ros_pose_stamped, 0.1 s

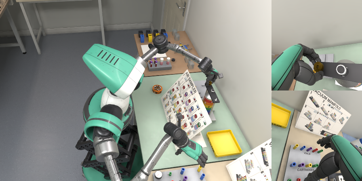R 475 -213 248, 0 0 -100, 100 0 0, 96, tips 15 -12 123, 21 106 124, 4 106 125, -13 107 122, -28 104 102. L 558 344 223, -1 0 -100, -59 -80 0, 23, tips 16 -29 124, 24 -66 125, 6 -66 125, -10 -40 60, -21 -40 54. Base. Camera 336 -745 1188, -16 67 -72, 97 25 2
right_pose: {position: {x: 0.4747, y: -0.2134, z: 0.2483}, orientation: {x: -0.708, y: -0.707, z: 0.001, w: 0.001}}
right_gripper: {position: 0.0960}
right_thumb: {thumb_x: 0.0149, thumb_y: -0.0120, thumb_z: 0.1231}
right_index: {index_x: 0.0211, index_y: 0.1056, index_z: 0.1242}
right_middle: {middle_x: 0.0039, middle_y: 0.1063, middle_z: 0.1253}
right_ring: {ring_x: -0.0125, ring_y: 0.1067, ring_z: 0.1216}
right_little: {little_x: -0.0281, little_y: 0.1044, little_z: 0.1022}
left_pose: {position: {x: 0.5581, y: 0.3435, z: 0.2227}, orientation: {x: 0.950, y: -0.312, z: -0.004, w: 0.001}}
left_gripper: {position: 0.0228}
left_thumb: {thumb_x: 0.0156, thumb_y: -0.0286, thumb_z: 0.1240}
left_index: {index_x: 0.0238, index_y: -0.0664, index_z: 0.1250}
left_middle: {middle_x: 0.0065, middle_y: -0.0664, middle_z: 0.1247}
left_ring: {ring_x: -0.0097, ring_y: -0.0403, ring_z: 0.0598}
left_little: {little_x: -0.0212, little_y: -0.0399, little_z: 0.0540}
base: {forward: 0.0000, left: 0.0000, turn_left: 0.000}

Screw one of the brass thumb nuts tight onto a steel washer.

right_pose: {position: {x: 0.4749, y: -0.2138, z: 0.2478}, orientation: {x: -0.708, y: -0.707, z: 0.001, w: 0.001}}
left_pose: {position: {x: 0.5565, y: 0.3423, z: 0.2223}, orientation: {x: 0.844, y: -0.537, z: -0.003, w: 0.004}}
left_gripper: {position: 0.0081}
left_thumb: {thumb_x: 0.0166, thumb_y: -0.0416, thumb_z: 0.1200}
left_index: {index_x: 0.0228, index_y: -0.0584, index_z: 0.1230}
left_middle: {middle_x: 0.0055, middle_y: -0.0594, middle_z: 0.1227}
left_ring: {ring_x: -0.0097, ring_y: -0.0413, ring_z: 0.0568}
left_little: {little_x: -0.0208, little_y: -0.0400, little_z: 0.0526}
base: {forward: 0.0000, left: -0.0001, turn_left: 0.000}
